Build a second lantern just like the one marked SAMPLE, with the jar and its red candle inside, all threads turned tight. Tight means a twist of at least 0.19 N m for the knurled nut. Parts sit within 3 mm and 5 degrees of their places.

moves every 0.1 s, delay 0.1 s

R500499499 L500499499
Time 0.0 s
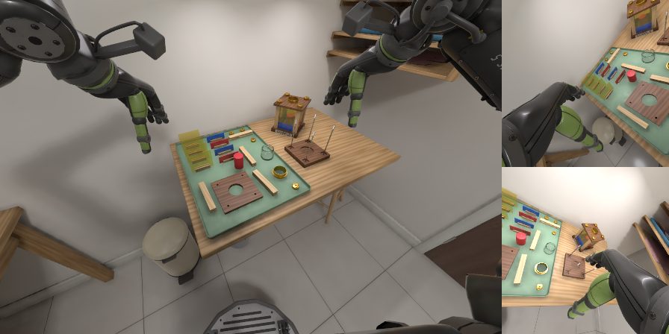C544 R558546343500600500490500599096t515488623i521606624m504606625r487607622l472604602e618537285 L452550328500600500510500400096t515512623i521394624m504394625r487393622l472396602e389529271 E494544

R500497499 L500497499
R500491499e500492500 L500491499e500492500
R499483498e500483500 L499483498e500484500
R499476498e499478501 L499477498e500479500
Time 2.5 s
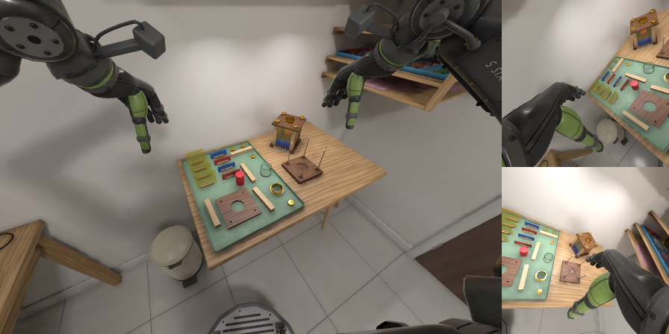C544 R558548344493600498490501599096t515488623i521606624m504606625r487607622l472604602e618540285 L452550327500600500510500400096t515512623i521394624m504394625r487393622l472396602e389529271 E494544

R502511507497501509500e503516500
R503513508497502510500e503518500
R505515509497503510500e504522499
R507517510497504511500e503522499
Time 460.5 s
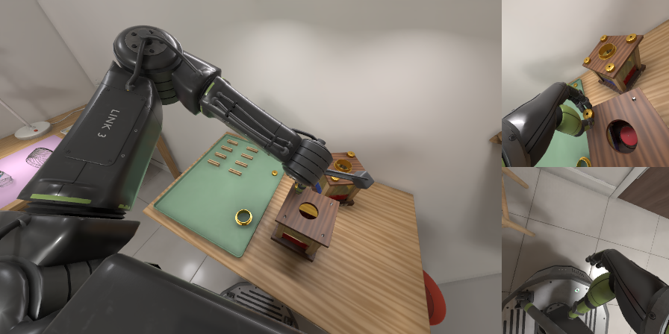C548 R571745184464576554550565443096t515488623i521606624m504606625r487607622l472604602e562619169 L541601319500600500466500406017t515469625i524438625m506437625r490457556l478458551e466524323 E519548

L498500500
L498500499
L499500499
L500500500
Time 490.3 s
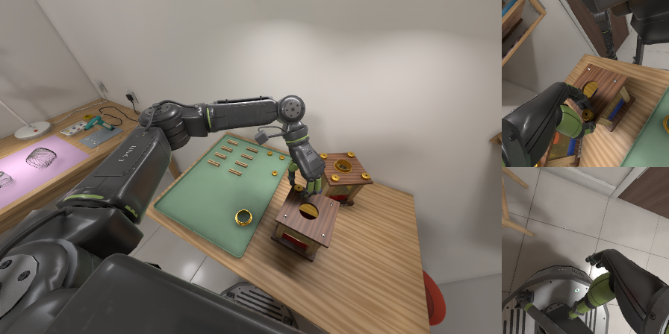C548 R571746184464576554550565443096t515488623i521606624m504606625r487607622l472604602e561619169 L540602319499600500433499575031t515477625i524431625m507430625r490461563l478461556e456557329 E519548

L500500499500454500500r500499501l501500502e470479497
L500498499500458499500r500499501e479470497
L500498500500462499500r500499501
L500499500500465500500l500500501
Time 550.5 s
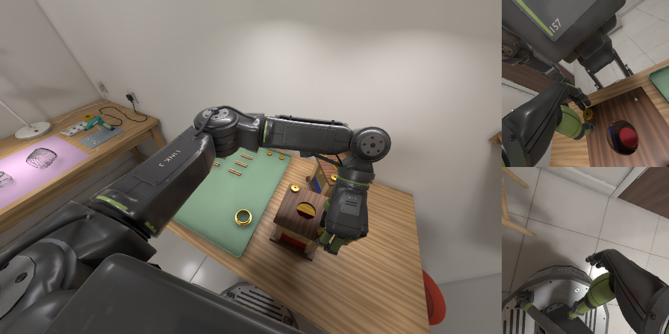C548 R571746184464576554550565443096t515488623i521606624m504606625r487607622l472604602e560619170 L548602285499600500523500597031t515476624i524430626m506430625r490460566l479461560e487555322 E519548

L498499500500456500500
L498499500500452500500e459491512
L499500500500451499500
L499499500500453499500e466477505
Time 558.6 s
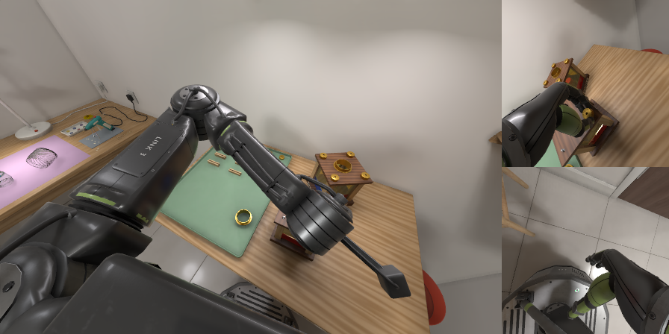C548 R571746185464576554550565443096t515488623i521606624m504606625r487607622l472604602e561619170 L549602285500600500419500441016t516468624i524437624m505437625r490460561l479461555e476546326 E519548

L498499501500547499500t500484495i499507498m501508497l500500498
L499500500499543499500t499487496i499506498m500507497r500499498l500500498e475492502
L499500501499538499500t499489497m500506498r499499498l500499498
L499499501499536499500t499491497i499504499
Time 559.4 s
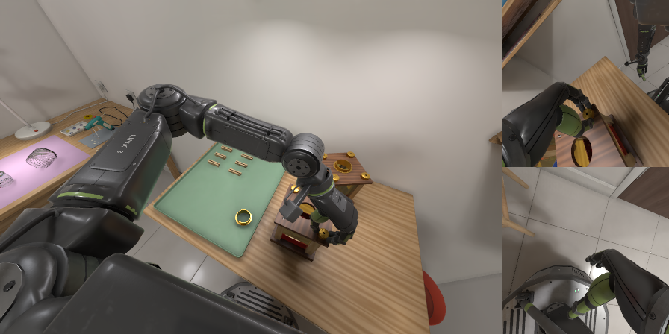C548 R571746184464576554550565443096t515488623i521606624m504606625r487607622l472604602e561619170 L549602285499600500417499556018t515470624i524437625m506436625r490458556l478459551e461550329 E519548

L499500500500547500500t501486496i499506498m500508497l500499500
L499500500500548500500t501487496i499505498m500507497
L499499500500548500500t501488496
L499499500500548500500t501488497e541500487
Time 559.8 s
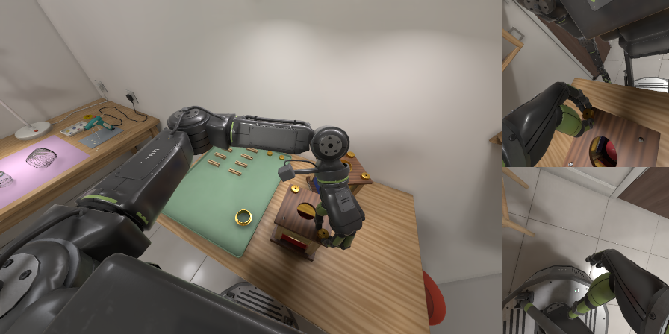C548 R571746184464576554550565443096t515488623i521606624m504606625r487607622l472604602e561619170 L549602285500600500471500596018t515469624i524437625m506436625r490457556l478458551e473559327 E519548

L498499500500540500500t500494499i499502500m500503499e535493488
L498499500500527500500t500499500i500500501m500500501e523487491
L498499500501514500500t500502500i500498500m500498500
L498500500501505500500t500503500i500496500m500496500
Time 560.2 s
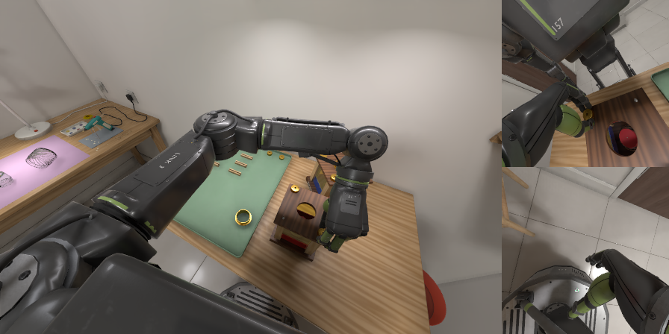C548 R571746184464576554550565443096t515488623i521606624m504606625r487607622l472604602e560619169 L548602285500600499528501596020t515471625i524437625m506436626r490457556l478458551e487557322 E519548

Lt499504499i500494499m500494499r500501502l500501501
Lt500504500i500495500r500500504l501502505
L500499500t500502500r500501505l500501503
Lr500503505l501501506
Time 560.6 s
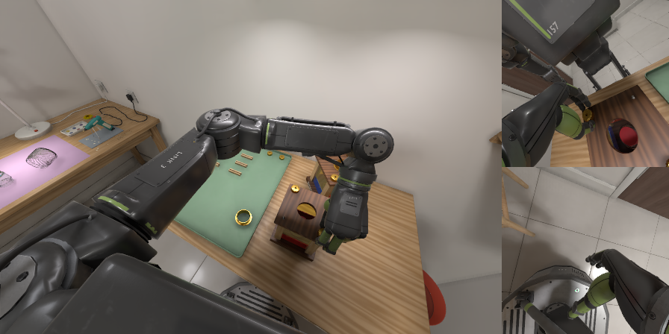C548 R571746184464576554550565443096t515488623i521606624m504606625r487607622l472604602e561619170 L548602285499600500533500594029t515475624i524431625m506431625r490458558l478459552e488556322 E519548

Lr500503504l501501504
L499499501500494499500r500502503e495497503
L500499501500482500500r500500502l500500502
L499500501500470500500r500500502l500500501
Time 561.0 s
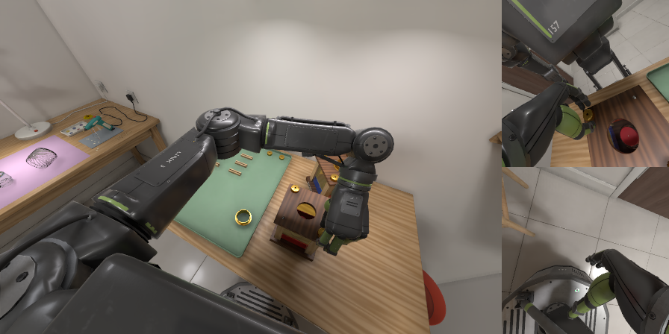C548 R571746184464576554550565443096t515488623i521606624m504606625r487607622l472604602e561619170 L549602285500600500529500596031t515476624i524431625m506430625r490460563l479461558e487556322 E519548

L499500500500459500500l500500501e465497513
L498499500500453500500r500500501
L498499501500452500500
L499499500500454499500e465482507
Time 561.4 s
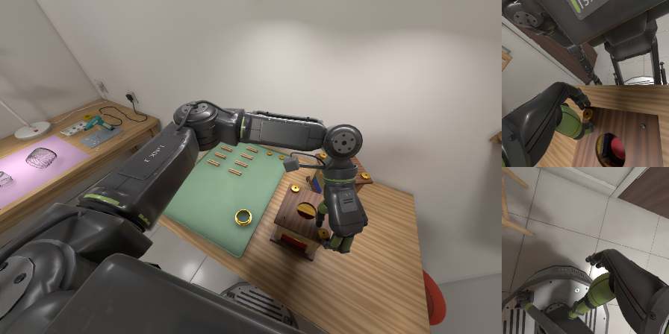C548 R571745184464576554550565443096t515488623i521606624m504606625r487607622l472604602e561619169 L549602285499600500473499596031t515476624i524431625m506430625r490460565l479461559e474554327 E519548

L500499499500456499500
L499499499500459499500e481462499
L499499500500464500500
L499499500500467500500
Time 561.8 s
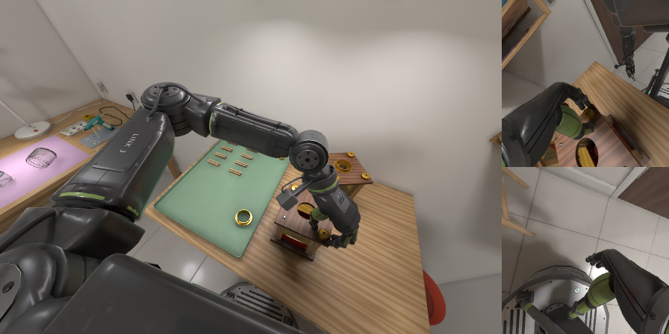C548 R571746184464576554550565443096t515488623i521606624m504606625r487607622l472604602e561619170 L549602285500600500419499559031t515476624i524431625m506430625r490460565l479461559e462543328 E519548

L499500500499469500500e498484497
L499500499499468500500e501510502
L500500500500465500500e505532506
L500499502501461500500e515533503
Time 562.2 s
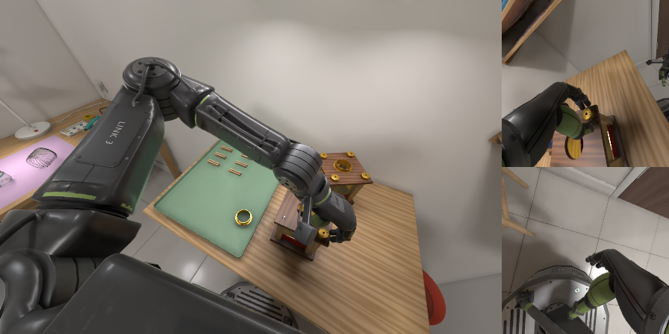C548 R571746185464576554550565443096t515488623i521606624m504606625r487607622l472604602e561619170 L549602285499600500401499515031t515476624i524431625m506430625r490460565l479461559e461537328 E519548

L500499502501456500500
L501499500500453500500
L501499500500452500500
L501499500501458501500t500495500i500504500m500504500
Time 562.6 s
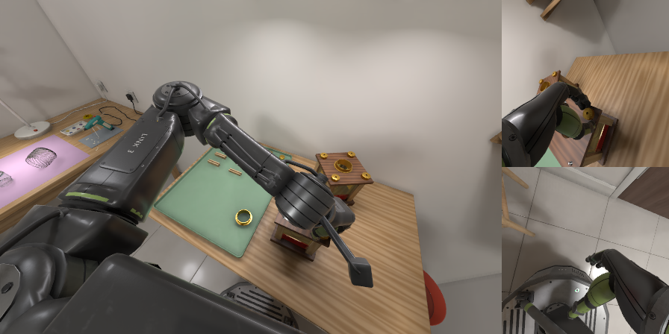C548 R571745184464576554550565443096t515488623i521606624m504606625r487607622l472604602e561619169 L549602285500600499412500453031t515476624i524431625m506430625r490460565l479461559e472545327 E519548

L500499501501471501500
L499500501501484501500t500495500i500504500m500504500
L498500501t500496500i500504500m500504500
Lt500496499i500501500m500501500
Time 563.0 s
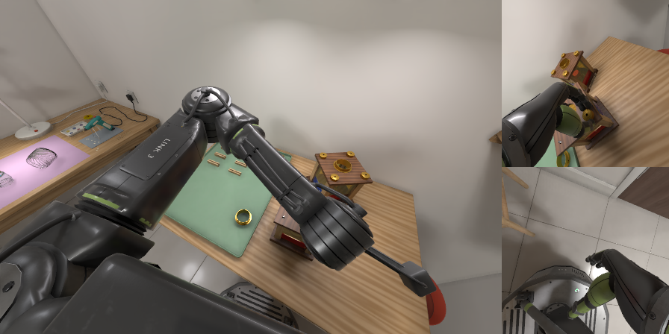C548 R571745185464576554550565443096t515488623i521606624m504606625r487607622l472604602e561619170 L549602285501600500441500419023t515472625i524434625m506434625r490460565l479461559e484546323 E519548

Lt501484495i499506498m500506498r500499499l500500498
L499500501500505500500t503472489i498511496m499512495r500500497
L499500501500517500500t503470487i498513495m499514493l501500497e483496507
L499499502499529500500t503471488i498513496m499514494r500500497
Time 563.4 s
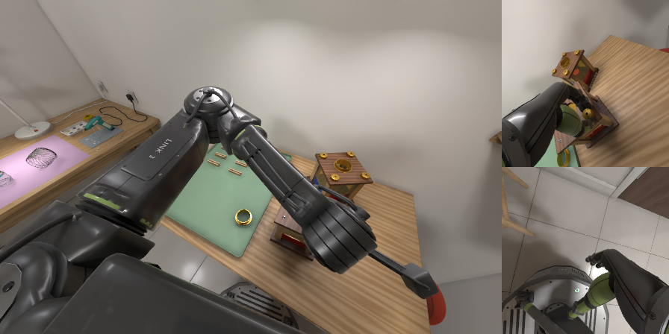C548 R571745185464576554550565443096t515488623i521606624m504606625r487607622l472604602e561619170 L549602285500600500440500420017t516469624i524437624m506436625r490460564l478461558e484546323 E519548

L499499502499540500500t502472489r500500497l501499498
L499499502500546500500t501473489m500513495l501499498e457501511
L499499501500547499500t501475490i498511496m500511495r500500497l500500498
L499500501499545499500t500481493i499509497m501509497l500500498e468494504
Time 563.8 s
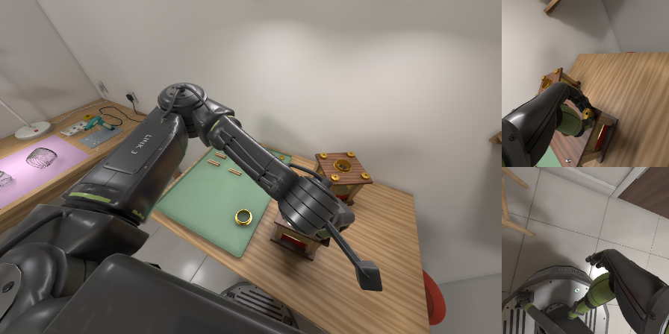C548 R571746184464576554550565443096t515488623i521606624m504606625r487607622l472604602e561619170 L549602285499600500407499463016t516468624i523437625m505437624r490460561l479460555e470546328 E519548

L499500501499541499500t499483494i499508497m501507497r500499497l500500498
L499499501499537499500t499485495i499507498l500499498
L500499501499536499500t499486495m500507497l500499498
L500499501499536499500i499506498r499499499
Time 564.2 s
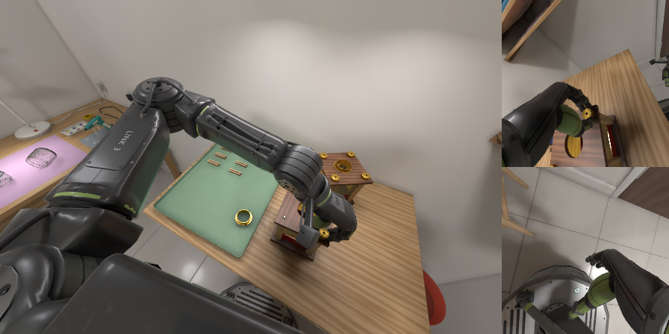C548 R571746184464576554550565443096t515488623i521606624m504606625r487607622l472604602e561619170 L549602285499600500403499524017t516468624i524437625m506436625r490459558l479460553e460544329 E519548

L500499501500536499500t500483494i499508498m499508497l500499499e509530501
L500499501500540500500t500479493i499509497m499510496r500499499
L500499501500545500500t500477492i498511497m500511496r500499499
L500499500500548500500
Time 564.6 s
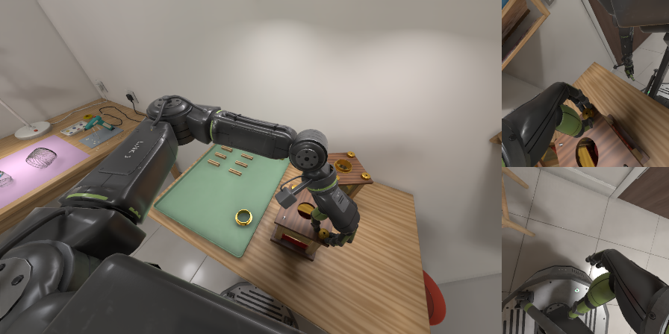C548 R571745184464576554550565443096t515488623i521606624m504606625r487607622l472604602e561619169 L549602285500600500431500572017t516468624i524437625m506436624r490459557l478458551e464554329 E519548

L500499500500549500500t500478492r500499499
L500499499500549500500t500479493i499509497m499510496e543504488
L500499499500547500500t500484495i499507498m499507497
L500499499500535500500t500494498i500503499m500503499e532492488
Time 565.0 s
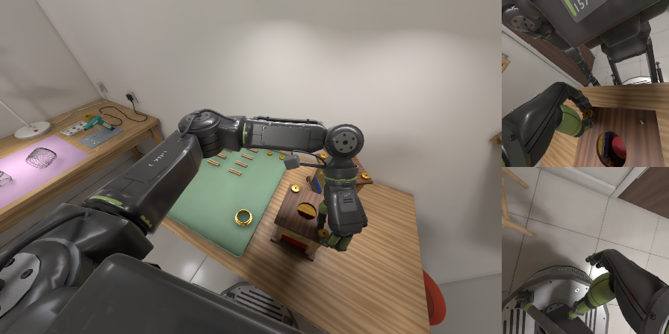C548 R571745184464576554550565443096t515488623i521606624m504606625r487607622l472604602e561619169 L549602285500600500496500600017t515469624i523438625m506436625r490458556l478458551e479559325 E519548

L500499499501521500500t500501500i500499500m501499500
L499499500501511500500t500503500i500497500m501497500
L498499500501503500500t499504500i499495500m500495500
L498499500501490500500m500495500
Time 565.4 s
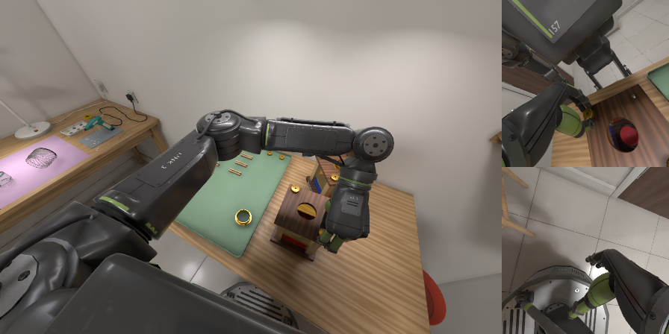C548 R571745184464576554550565443096t515488623i521606624m504606625r487607622l472604602e561619169 L549602285500600499532501595021t516471624i524436625m506435625r490457556l478458551e488557321 E519548

L499500501501477500500m500498500e481498508
L498500502500465500500t500502500i500499500r500501502l500501501
L498499501500456500500i501499500m500500501r500502504l500500503
L498500500500452500500t500502500m500499500r500501503l500501503e459493512
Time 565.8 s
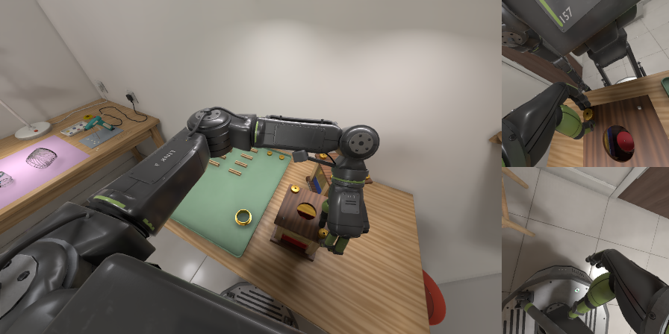C548 R571746184464576554550565443096t515488623i521606624m504606625r487607622l472604602e560619170 L549602285500600500502500600028t515474624i523432625m506431625r490458556l478458551e481557325 E519548

L499499500500452500500i500499500m500499500r500501506l501503504
L499499500500454500500l501502505
L499499500500457499500l500500503e474476503
L499499500500461499500r500500502l500499503
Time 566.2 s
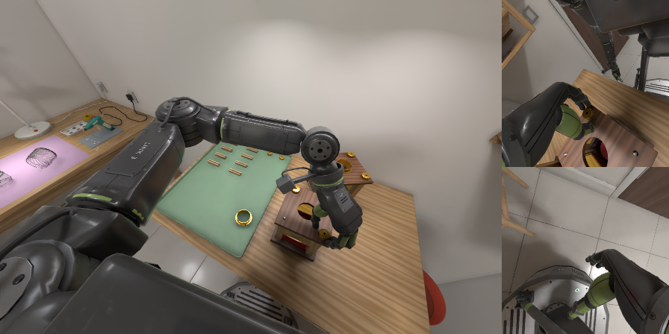C548 R571745184464576554550565443096t515488623i521606624m504606625r487607622l472604602e561619169 L549602285499600501436499577030t515476624i523431625m506430625r490460562l479461556e465553329 E519548

L499499500499464500500r500500502l500500502
L499499500499465500500r500500502e496483498
L499499500500464500500e501498500
L500499500500462500500
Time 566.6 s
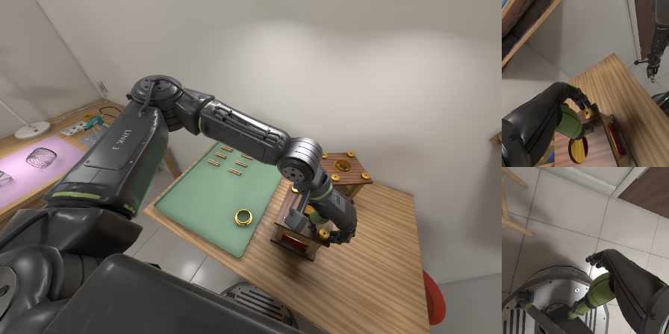C548 R571745184464576554550565443096t515488623i521606624m504606625r487607622l472604602e561619170 L549602285499600500405500531031t515476624i523431625m506430625r490460565l478461559e460542329 E519548

L501499500500459500500
L500500501501456500500
L500500500501453500500
L501499500500452500500
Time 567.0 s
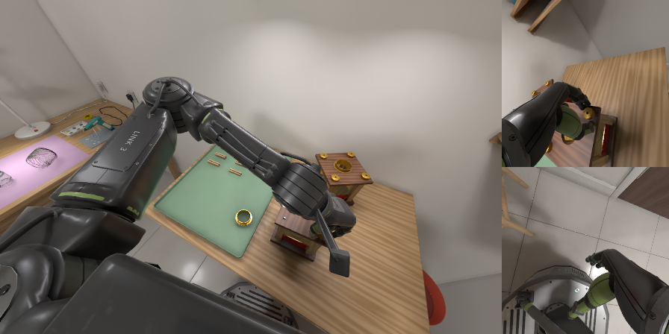C548 R571746184464576554550565443096t515488623i521606624m504606625r487607622l472604602e561619170 L549602285500600500404500471031t515476624i523431625m506430625r490460566l478461560e467543328 E519548

L501499501500457500500e543498487
L500500501501470501500
L499500501501483501500
hold
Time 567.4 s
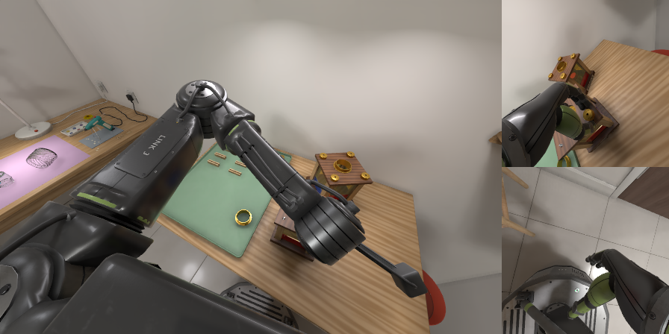C548 R571746185464576554550565443096t515488623i521606624m504606625r487607622l472604602e560619170 L549602285501600500437500422031t515476624i523431625m506430625r490460566l478461560e483543323 E519548

hold
hold
hold
L499499500
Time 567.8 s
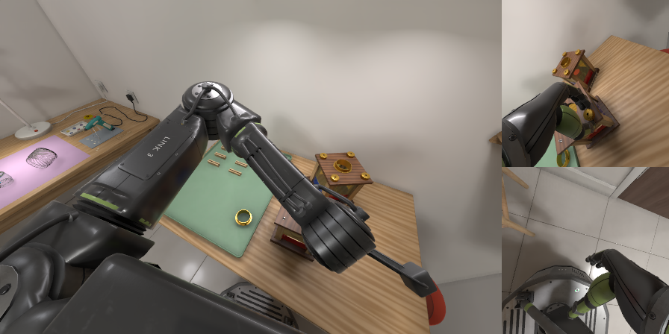C548 R571746184464576554550565443096t515488623i521606624m504606625r487607622l472604602e561619170 L549602285501600500442500419031t515476624i523431625m506430625r490460566l478461560e485543323 E519548

Lt500496500i500504500m500504500
hold
L499500500m500504500
Lt500497500i500504500m500504500
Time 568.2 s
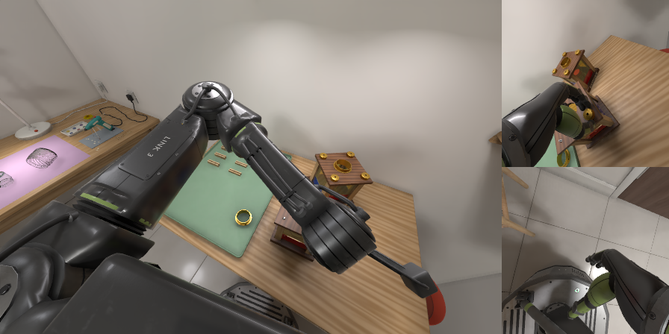C548 R571746184464576554550565443096t515488623i521606624m504606625r487607622l472604602e561619170 L549602285500600500442500419025t515473624i523434625m506433625r490460566l478461560e485543323 E519548

Lt500497500
Lt500494499m500503499
Lt502478493i499509497m499510496r500500498l501500498
Lt504465484i498516493m499516492r500500497
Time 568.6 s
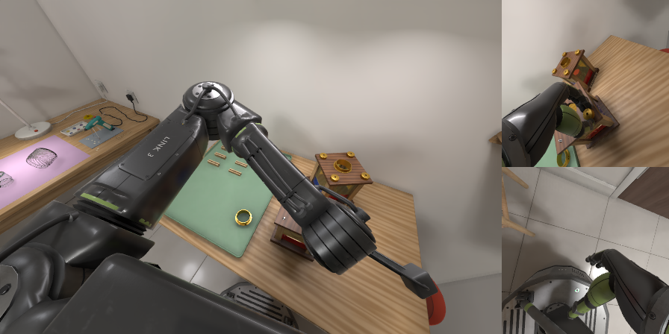C548 R571746184464576554550565443096t515488623i521606624m504606625r487607622l472604602e561619170 L549602285500600500442500419020t515471624i523436625m506436625r490460566l478461560e485543323 E519548

L499499501500501500500t504468486i498515494m499515493l501500497
L499499501500511500500t503471488i498515495r500500497
L499499501500524500500t503473489i498514495m500514494r500500497l501500497
L499499501499536500500t502476491i498513496m500513495
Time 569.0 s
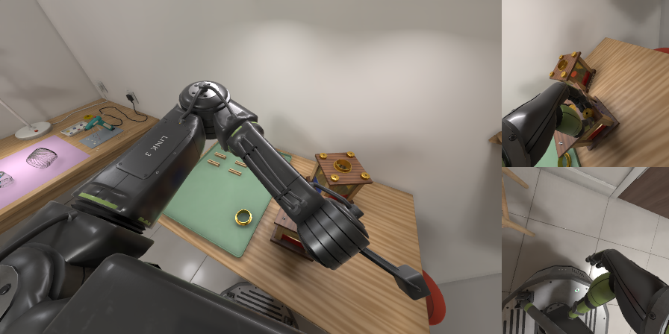C548 R571746185464576554550565443096t515488623i521606624m504606625r487607622l472604602e561619170 L549602285500600500433500426016t516468624i524437625m506437624r490460562l479461556e483544323 E519548

L498499501499544500500t501479493i498510497m500510496r500500497l500500498e457499511
L498499500499546499500t501483494i498508498m499509497l500500498
L498499500500546499500t500487496i498507498m500507498r500499497l500500498
L498499500500543500500t500490497i498506498m500506498l500499498e476491502
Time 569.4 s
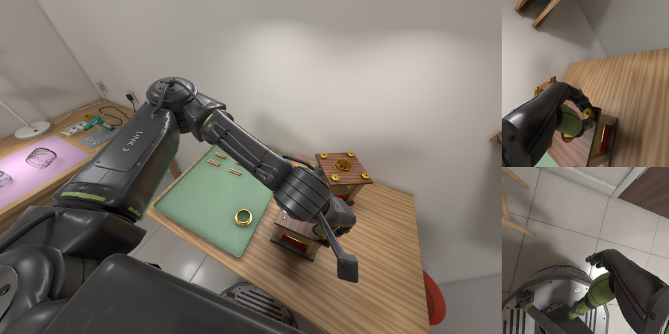C548 R571746184464576554550565443096t515488623i521606624m504606625r487607622l472604602e561619169 L549602285499600500402500482017t516468624i524436625m506437625r491460559l479461554e467543328 E519548

L499499500499537500500t499491497r499499498
L499499500499535500500i499507498r499499499l500499499
L499499500499535499500t499488496m500507497r499499499l500499499e499517502
L499499500499536499500t500483495i499509498m500509497r500498499e504531502
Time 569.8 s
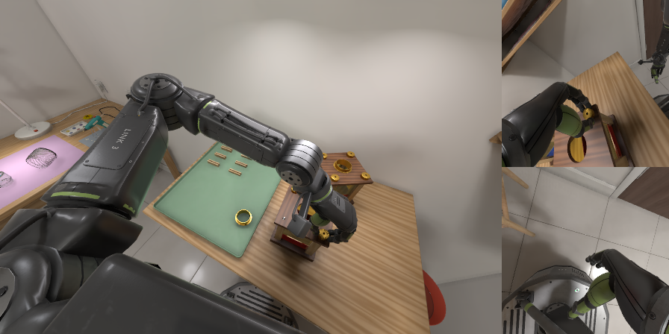C548 R571746184464576554550565443096t515488623i521606624m504606625r487607622l472604602e561619170 L549602285499600500408499538018t516470624i523437625m506437625r490459557l479459552e460542329 E519548

L498499500500539500500t501482494i499509497l500499499
L498499500500544500500
L499499500500547500500t500483495m500509496
L500499500500549500500t500484495
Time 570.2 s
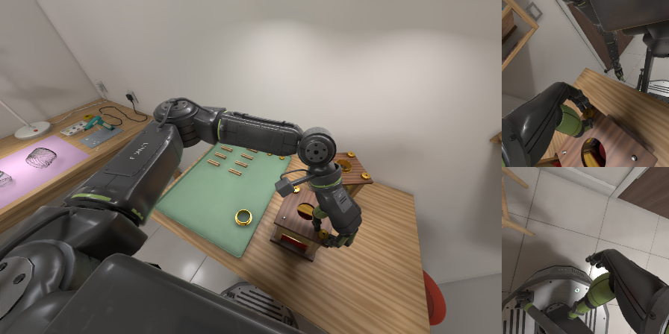C548 R571745184464576554550565443096t515488623i521606624m504606625r487607622l472604602e561619169 L549602285500600500446500584017t516469624i524437625m506437625r490457556l478458551e465554329 E519548

L499499500500549499500t500485496i498508498m500508497e541507489
L499499500500549499500
L499499500500540500500t500492498i499504499m500504499
L499499500500527500500t500500499i501500500m500500499e524493490
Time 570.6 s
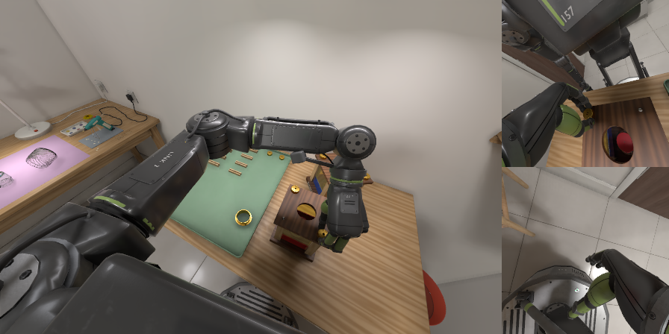C548 R571746184464576554550565443096t515488623i521606624m504606625r487607622l472604602e561619170 L549602285500600499515501599018t516470624i523437625m507437625r490457556l478458551e482559324 E519548

L499499500501514500500t500502500i501498500m500498500
Lt499503500i500496500m500495500
L499500501501494500500t499504500i500495500m500495500
L499500501501482500500i500497500e485498507
